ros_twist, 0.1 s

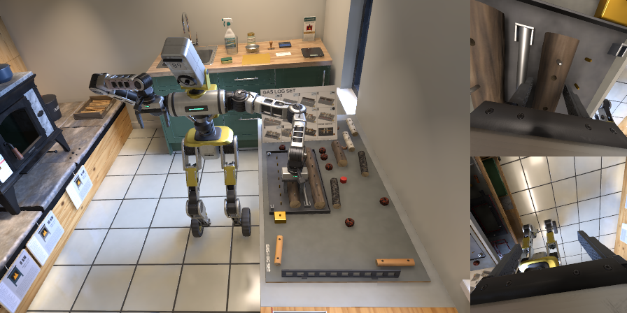R 303 -157 337, 0 0 -100, 0 -100 0, 110. L 449 458 39, 0 -3 -100, 0 -100 3, 60. Base. Camera 1505 333 1037, -80 -9 -60, -5 99 -9

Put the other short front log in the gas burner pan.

right_twist: {linear: {x: 0.000, y: 0.000, z: 0.000}, angular: {x: 0.00, y: 0.00, z: 0.00}}
right_gripper: {position: 0.110}
left_twist: {linear: {x: -0.029, y: 0.030, z: 0.185}, angular: {x: 0.00, y: 0.00, z: 0.00}}
left_gripper: {position: 0.060}
cmd_vel: {linear: {x: 0.000, y: 0.000}, angular: {z: 0.00}}
